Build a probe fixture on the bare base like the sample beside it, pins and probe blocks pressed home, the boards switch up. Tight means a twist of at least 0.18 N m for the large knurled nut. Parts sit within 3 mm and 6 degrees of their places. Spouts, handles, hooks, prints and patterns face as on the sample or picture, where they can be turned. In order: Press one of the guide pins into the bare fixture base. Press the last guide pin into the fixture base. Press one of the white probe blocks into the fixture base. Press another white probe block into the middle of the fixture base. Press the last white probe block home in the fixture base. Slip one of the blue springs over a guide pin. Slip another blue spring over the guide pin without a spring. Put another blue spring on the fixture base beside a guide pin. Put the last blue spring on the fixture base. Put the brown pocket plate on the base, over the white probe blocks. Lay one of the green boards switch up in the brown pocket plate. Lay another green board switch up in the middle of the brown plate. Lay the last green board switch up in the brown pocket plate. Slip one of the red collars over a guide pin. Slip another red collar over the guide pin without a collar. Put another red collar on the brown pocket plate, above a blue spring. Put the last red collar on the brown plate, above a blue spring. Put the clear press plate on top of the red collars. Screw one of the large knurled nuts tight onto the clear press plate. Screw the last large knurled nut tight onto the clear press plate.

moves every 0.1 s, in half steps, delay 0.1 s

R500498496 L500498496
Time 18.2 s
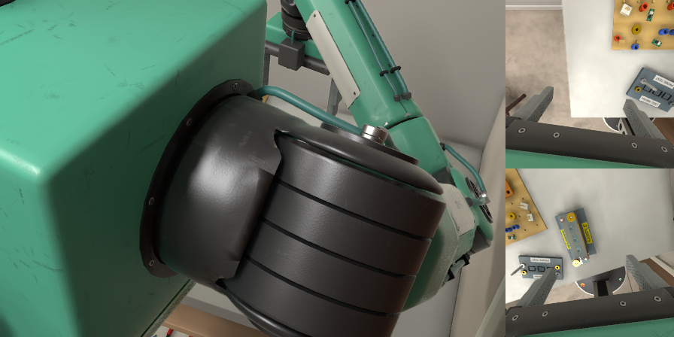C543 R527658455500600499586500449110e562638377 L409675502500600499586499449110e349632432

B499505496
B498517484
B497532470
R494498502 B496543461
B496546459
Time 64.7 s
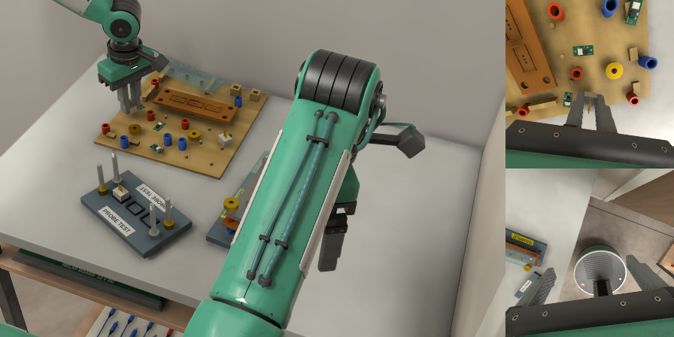C543 R530658389499600499516499401110e492638312 L447722529499600499431499428018e373610520

L519454385
L521458379
L521460379
L521460377
L519460377e507560478
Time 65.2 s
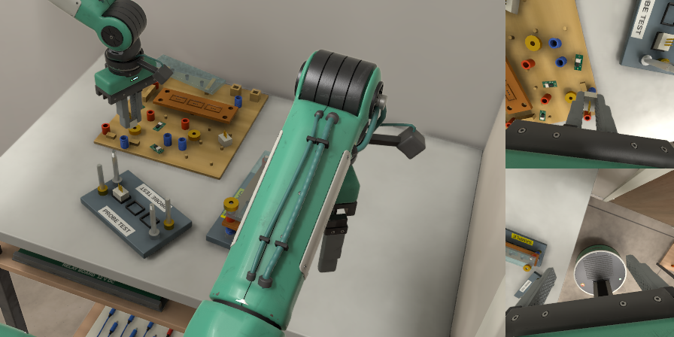C543 R530658388499600499516500401110e492638312 L452710501499600500431499428018e374608521

L521460377
L521464377
L521474381
L516506403
L510540431
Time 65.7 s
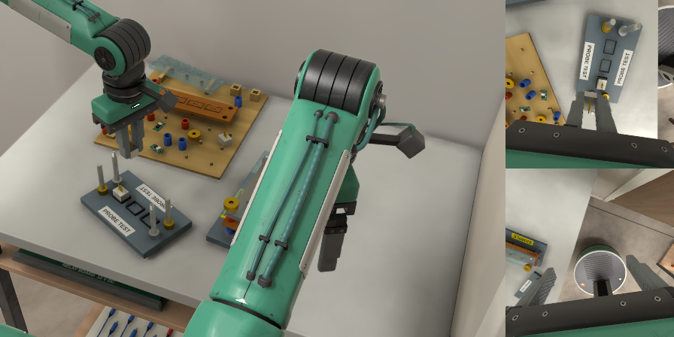C543 R529658388499600499516500401110e492638312 L457701471499600499431499428018e378627513

L504568464
L499578488
L498568498
L498548498
L498524498
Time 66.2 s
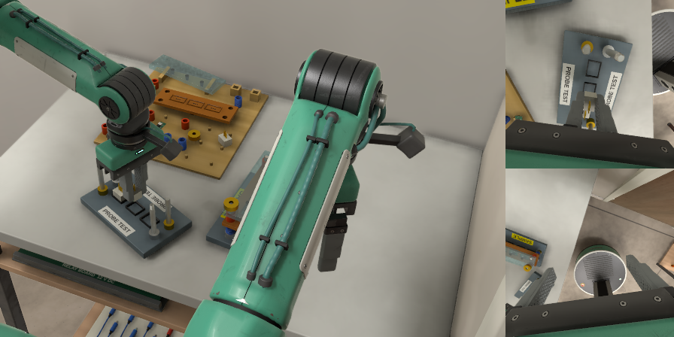C543 R530658389499600499516499401110e492638312 L459717459499600499431498428018e380640504

L498506498
hold
hold
L500506498502502498500
L500512498
L498516498
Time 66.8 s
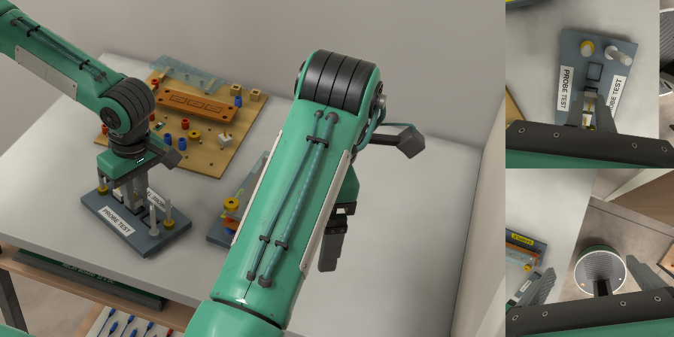C543 R530658388499600499516500401110e492638312 L459721459499600500430499428018e380641502

L498514498
hold
hold
hold
L500506498
L498514498
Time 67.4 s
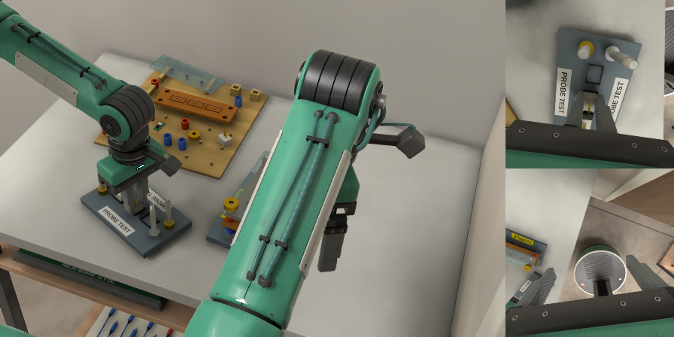C543 R530658388499600499516500401110e492638312 L459724459499600500430499429018e380642501

L498520498
L498526498
L498528498
hold
hold
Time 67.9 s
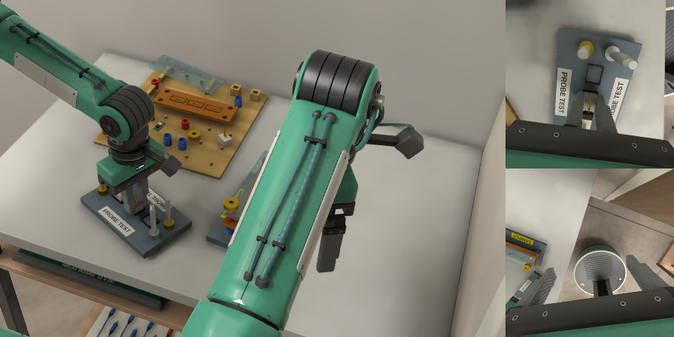C543 R529658388499600500516500401110e492638312 L459724459500600500430500429018e380643501

L498518498
L498510498
L498502498
L498494498
hold
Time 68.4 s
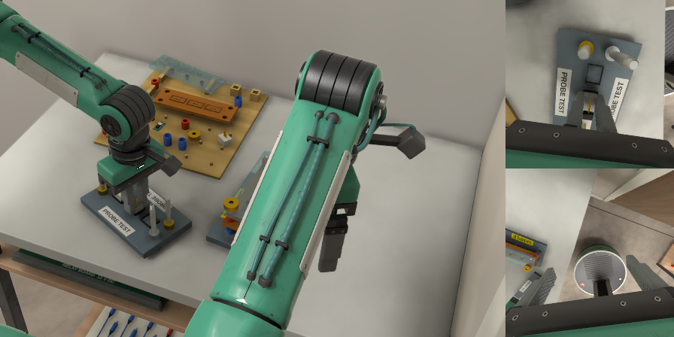C543 R530658389499600499516499401110e492638312 L459724459499600500430499429018e380643501

hold
hold
hold
L500494498500500500510
L498494498500500500507
L498494498
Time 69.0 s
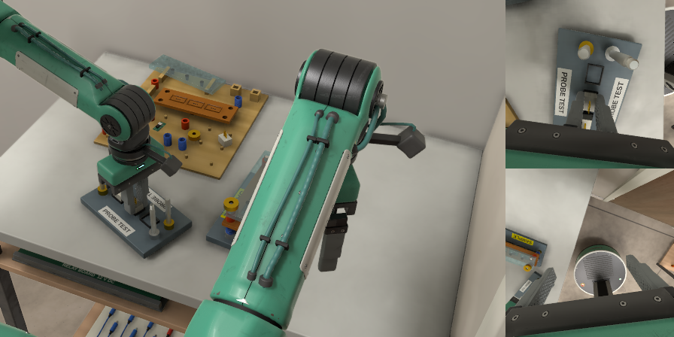C543 R530658389499600499516500401110e492638312 L459724459499600499430499429024e380642502

hold
hold
hold
L498476498
L502452502500500500503
L517442521500504500500
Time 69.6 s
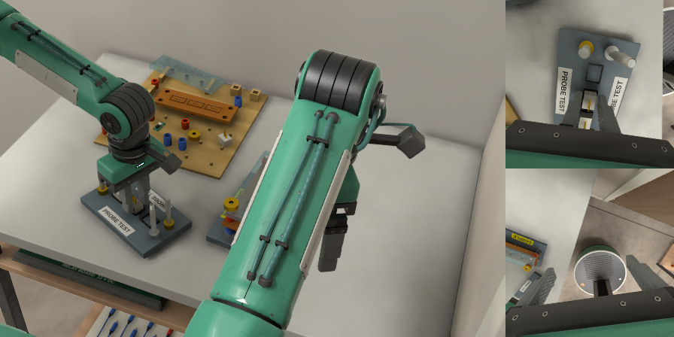C543 R530658389499600499516500401110e492638312 L459721459499600499430499429025e380641502

L535446546500506500500e519476523
L552466573500508500500
L566490592500510500500
L574504600500512500500
L574506600502512500500
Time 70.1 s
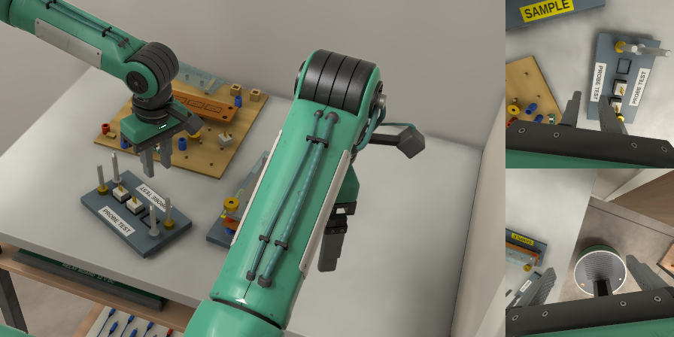C543 R530658388499600499516500401110e492638312 L470711474499600499426499433028e386635508

L574506600502512500500
L572506598500512498500
L568508594500512498500
L561510586502512500500
L546514563502508500500
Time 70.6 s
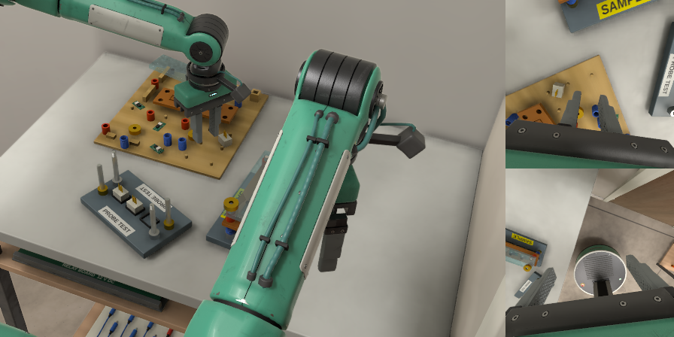C543 R530658389499600499516500401110e492638312 L490714501499600499419498442028e400635509

L528518536
L511512515
hold
L498498498
hold
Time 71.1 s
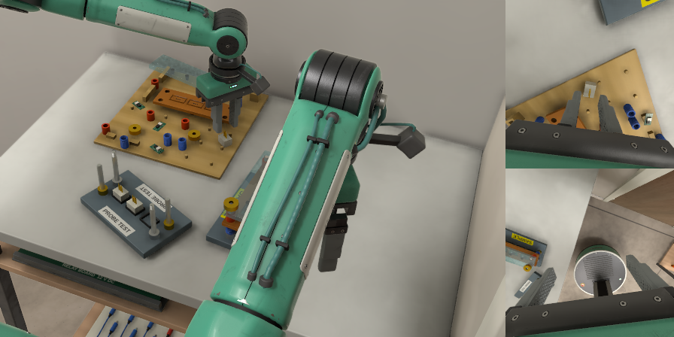C543 R530658389499600499516500401110e492638312 L498718511499600499417499445028e408637506

L500502498
L500518496500502500500
L500534496500504500500
L498536496
L498528496
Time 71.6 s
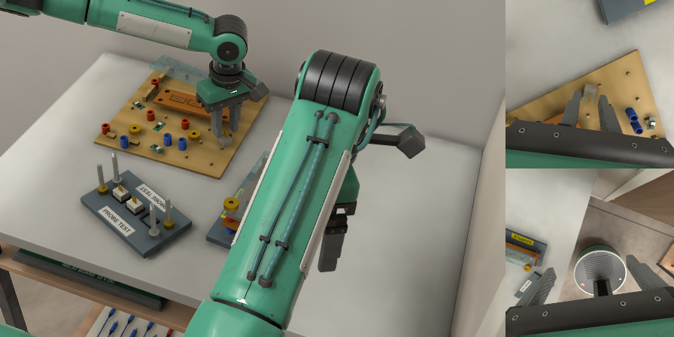C543 R530658388499600499516500401110e492638312 L498722511499600499416499446028e409638505

L498516498
hold
hold
L498496498502500500473
hold
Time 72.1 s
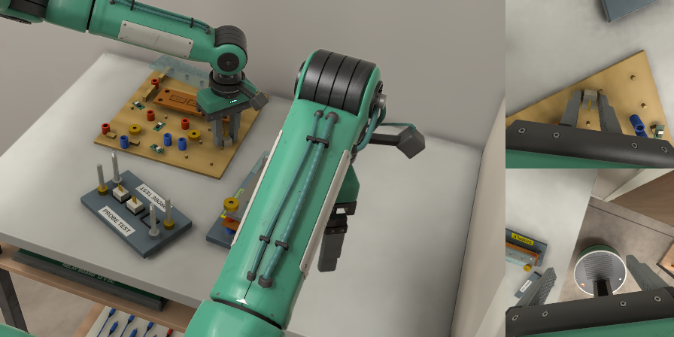C543 R530658389499600499516500401110e492638312 L498726511499600499416499446028e410640503

hold
L498498498
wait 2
L498476496
L493456486500498500500
L473458454500494500500
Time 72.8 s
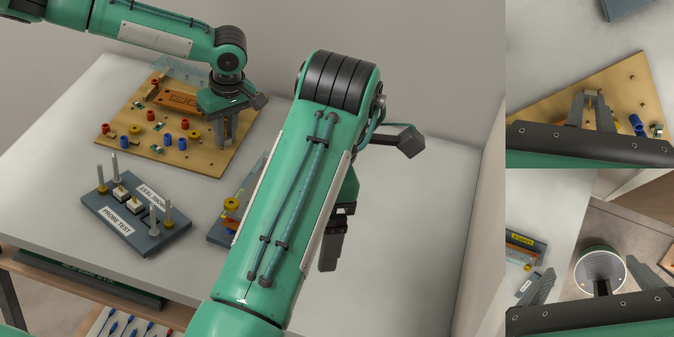C543 R530658389499600499516500401110e492638312 L498725510499600500416499446018e410639504

L453472415500490500500
L441482391500488500500
L439488385498488500500
L439492385498488500500
L439492387500488500500
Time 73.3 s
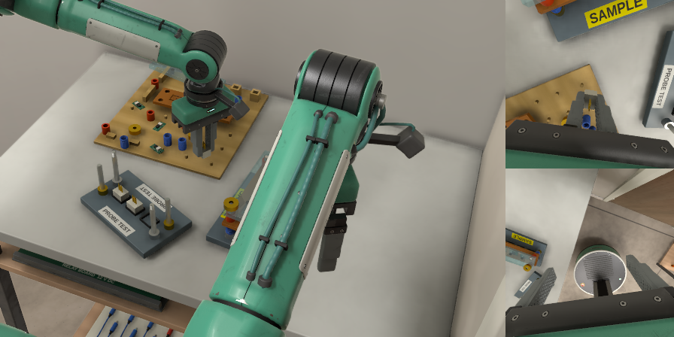C543 R529658388499600499516500401110e492638312 L486718489499600500421499439018e398638506

L437490386500488500500
L439492387500488500500e470530474
L444496393498488502500e474534467
L450500407498490502500
L468514442500494500500
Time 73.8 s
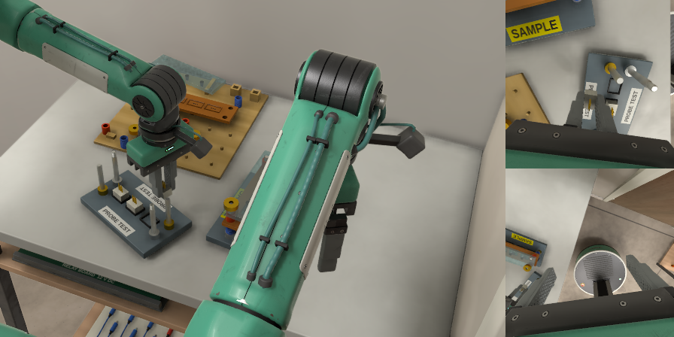C543 R530658389499600499516499401110e492638312 L471716462499600500427500431018e388644501

L484528473
L496520492
hold
hold
L498498498
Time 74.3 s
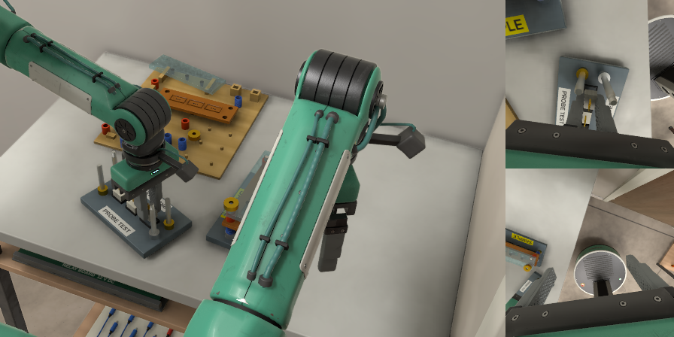C543 R530658389499600499516499401110e492638312 L466720452499600500430499429018e386648497

L498500498
L498506500
L498512500
L498516498
L498514498
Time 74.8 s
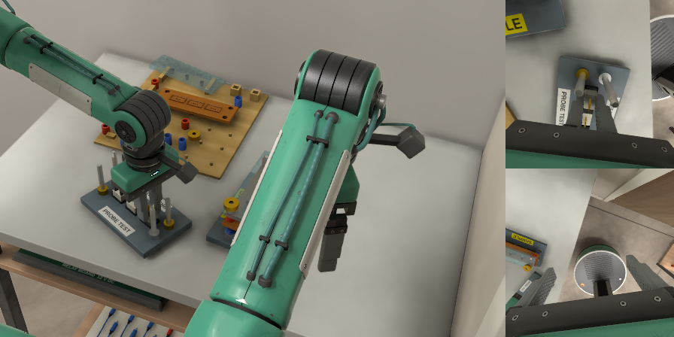C543 R530658388499600499516500401110e492638312 L466721452499600500430499429018e386648497

L498508498
hold
L498500498
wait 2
L498506498
L498514498
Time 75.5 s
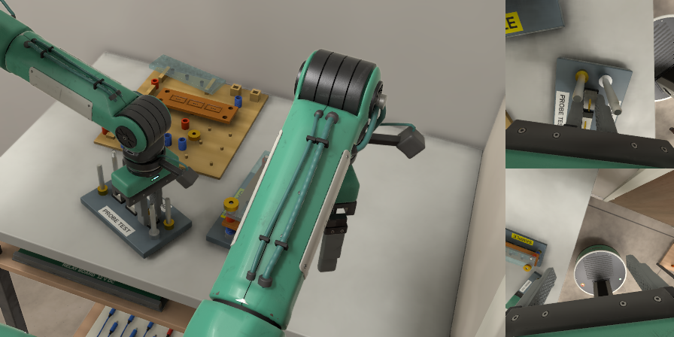C543 R530658389499600499516500401110e492638312 L466724452499600500430499429018e386649496

L498520498
L498526498
L498528498
hold
hold
hold
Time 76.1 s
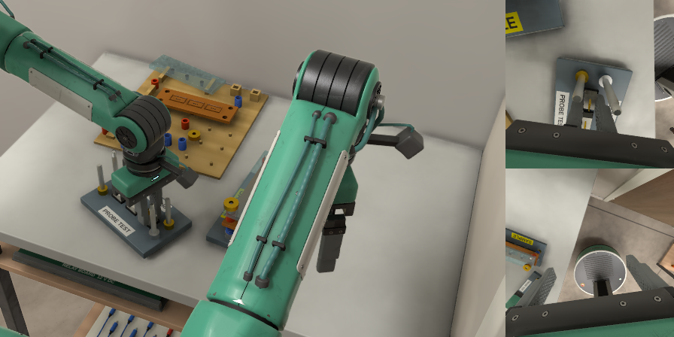C543 R529658388499600500516500401110e492638312 L466724452499600500430499429018e387649496

L498520498
L498510498
L498502498
L498496498
L498494498
hold
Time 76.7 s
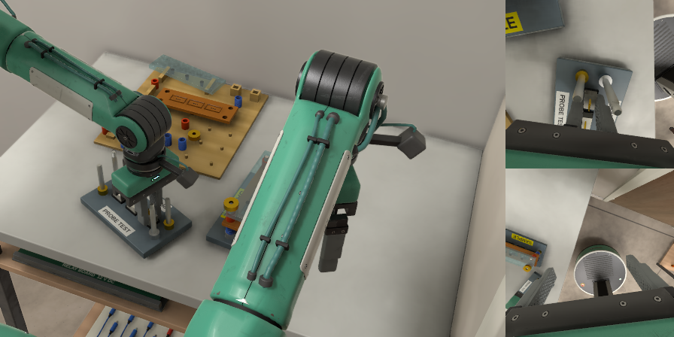C543 R530658389499600499516499401110e492638312 L466724452499600500430499429018e386649496

hold
hold
hold
hold
L498488498
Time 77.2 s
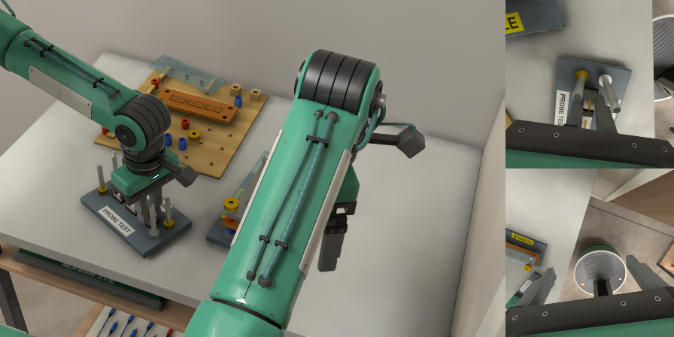C543 R530658388499600499516500401110e492638312 L466723452499600500430499429018e386648496

L498480498
L498484498
hold
hold
hold
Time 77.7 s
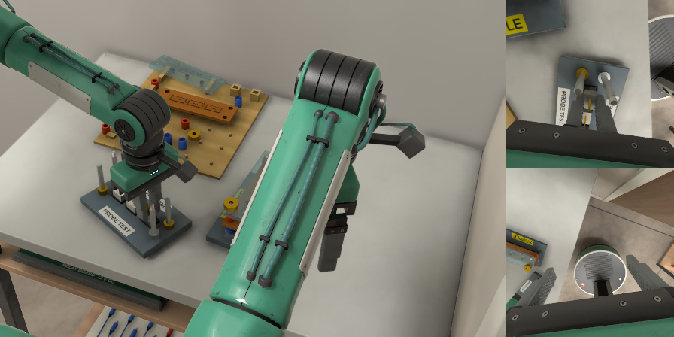C543 R530658389499600499516500401110e492638312 L465720452499600500430499429018e386648497

L500504498
L500512498
L500514498
L498514498
hold
L498502498
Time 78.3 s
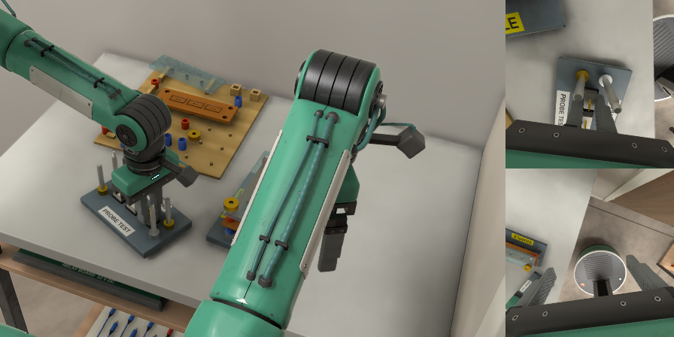C543 R530658388499600499516500401110e492638312 L466723452499600500430499429018e386648496

hold
hold
L500500498500500500510
L500496498500500500507
L498486498
L496476500502500498500
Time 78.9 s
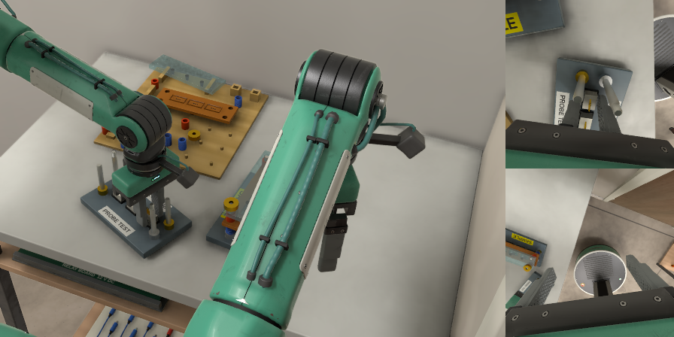C543 R530658389499600499516500401110e492638312 L466723452499600500430499429025e387649496

L496482498
L498492498500500498500
hold
L500498498500500500485
hold
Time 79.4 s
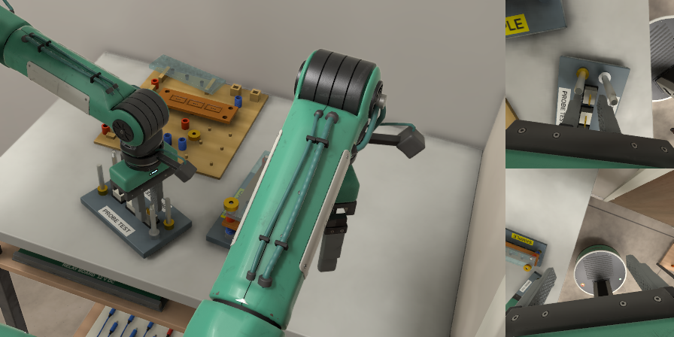C543 R530658389499600499516500401110e492638312 L466720453500600500430500429025e386647498

hold
hold
L498500498
L498506498
L498514498
L498518498
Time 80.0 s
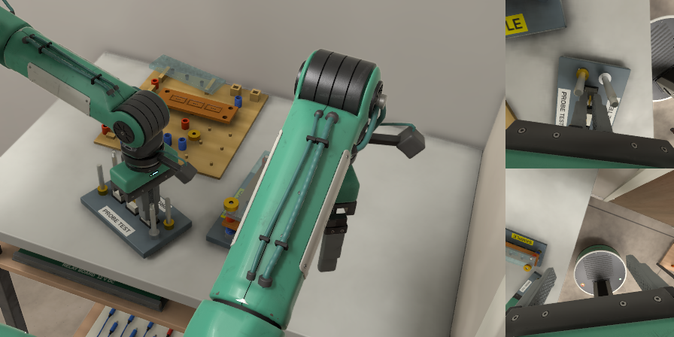C543 R530658388499600499516500401110e492638312 L466721452500600500430500429009e386648497

L498524498
L498532498
L498538498
L498540498
hold
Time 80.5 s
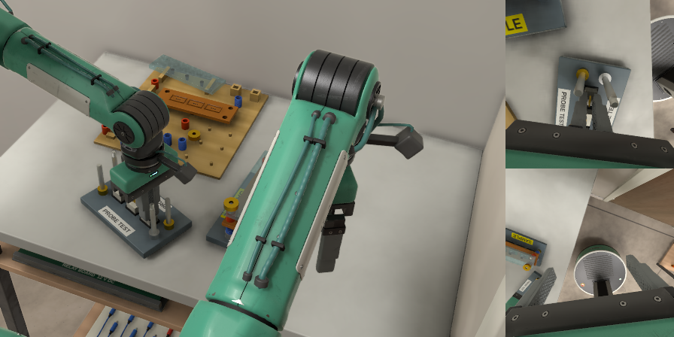C543 R529658388499600500516500401110e492638312 L466721452500600500430500429009e386648497

hold
L498528498
L498516498
L498504498
L498494498
L498492498
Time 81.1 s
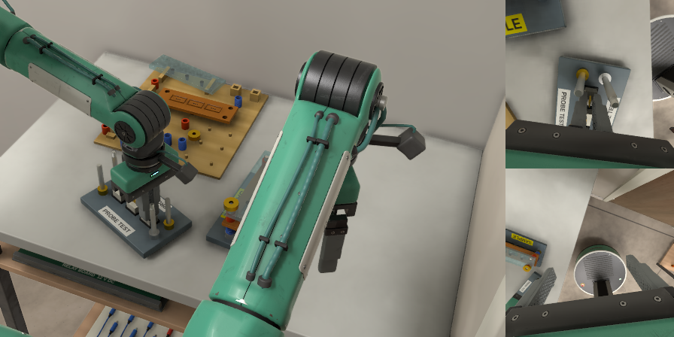C543 R530658388499600499516499401110e492638312 L466721452499600500430499429009e386648497

hold
hold
hold
L500474498
L494450502500500500508
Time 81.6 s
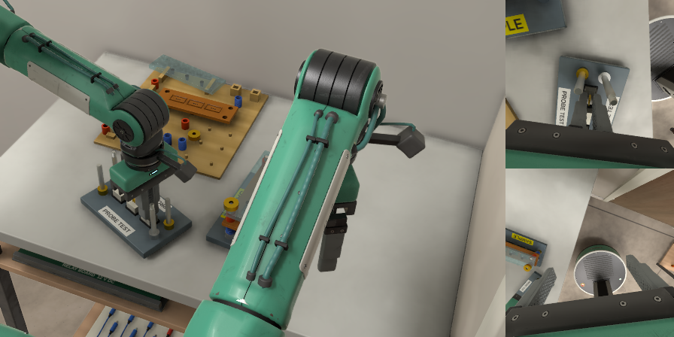C543 R529658388499600499516500401110e492638312 L466720452500600500430500429009e386647498

L465440524
L431444544
L409454560
L406466564e436384564
L425482553500500502500e457404547
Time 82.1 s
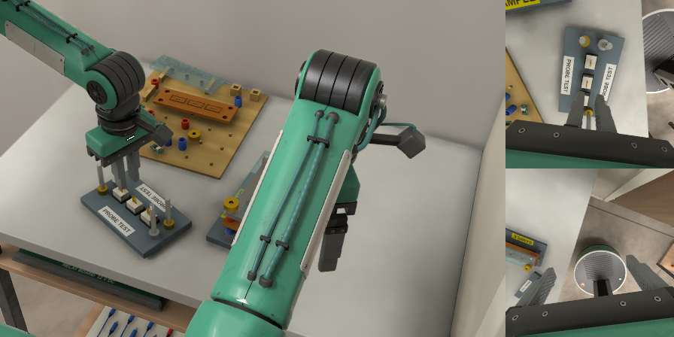C543 R530658389499600499516500401110e492638312 L456708459500600500430500428017e376631510

L450496533e478436527
L477502513
L492500502
hold
hold
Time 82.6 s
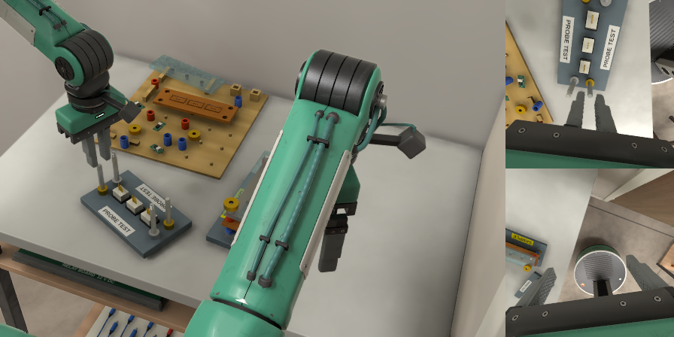C543 R530658388499600499516500401110e492638312 L442705470499600500430499428017e370616517

hold
hold
L498512498
L496526500
L496534500
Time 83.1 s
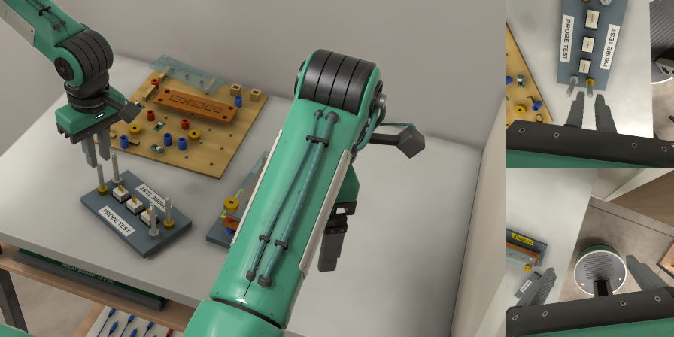C543 R530658389499600499516500401110e492638312 L442706470499600500430499428017e370616516

L498532498
L500526496
L500518498
L498508498
hold
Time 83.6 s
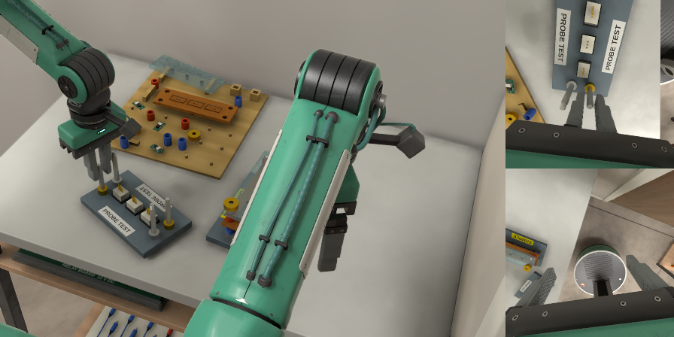C543 R530658389499600499516500401110e492638312 L442714470499600500430499428017e369622514

hold
L500498498500500500483
hold
hold
L498498498
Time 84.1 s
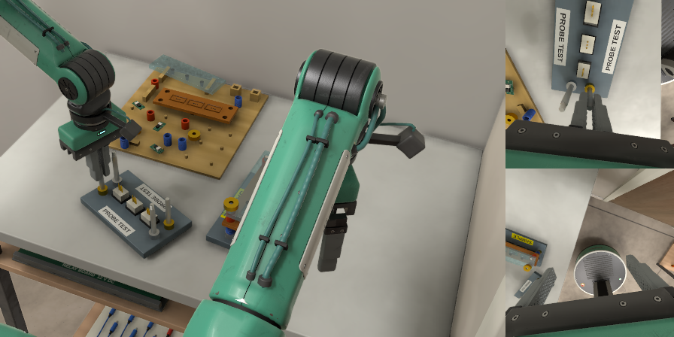C543 R530658389499600499516500401110e492638312 L442715470499600500430499428008e369622513

hold
hold
L498494498
L498492498
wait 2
L498496498500500500510
L498498498500500500508
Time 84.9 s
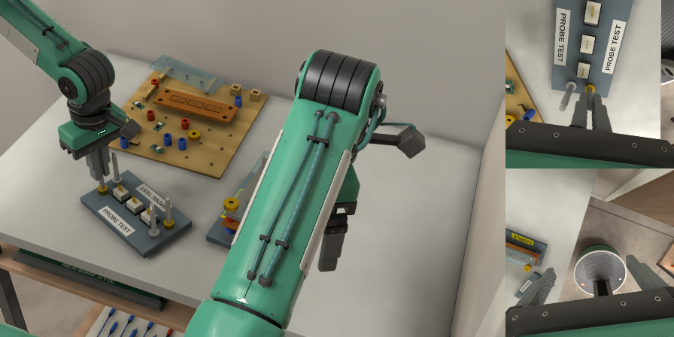C543 R530658389499600499516500401110e492638312 L442715470499600500430499428008e369621514

L498500498
hold
hold
hold
hold
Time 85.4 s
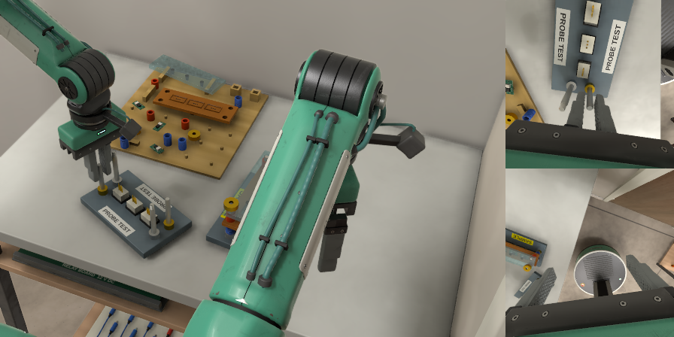C543 R530658389499600499516500401110e492638312 L442715470499600500430499428016e369621514

hold
L498476498
L500448498
L502420500500498500500
L506408506500494500513
L524434525500478500500
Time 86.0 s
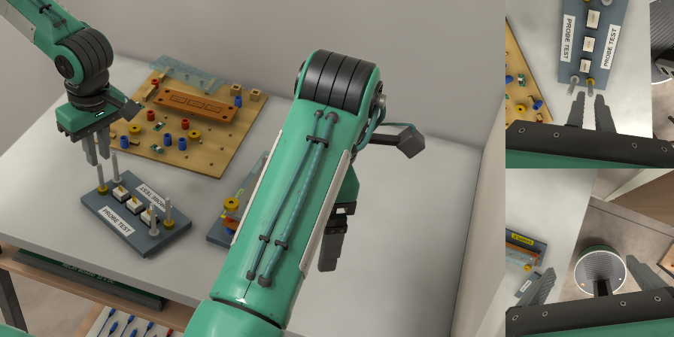C543 R530658389499600499516500401110e492638312 L442702470499600500431499428018e370615517

L545476547500462500500
L564514568500450500500e509552481
L575538580500442500500e514580469
L579550581500440500500
L581552581502440500500
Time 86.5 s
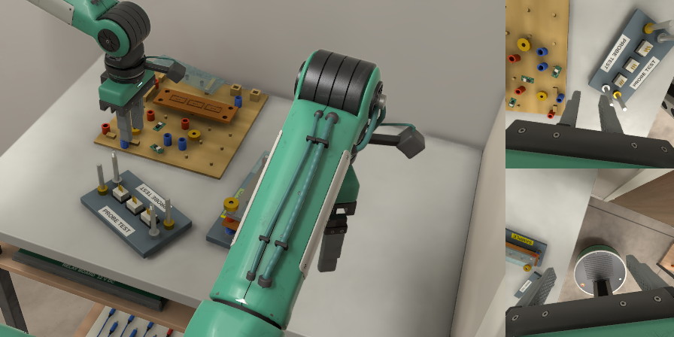C543 R530658389499600499516499401110e492638312 L458702486499600499466499406029e373617517

L575550578502438500500
L566548570502440500500
L549544551502458498500
L528536528502480498500
L511520511
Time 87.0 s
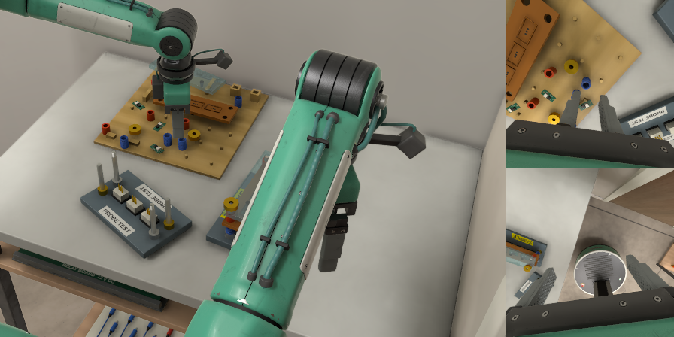C543 R530658389499600499516500401110e492638312 L474714503499600499511499401029e385636508

L502504504502498500500
hold
hold
L500518498
L500538500
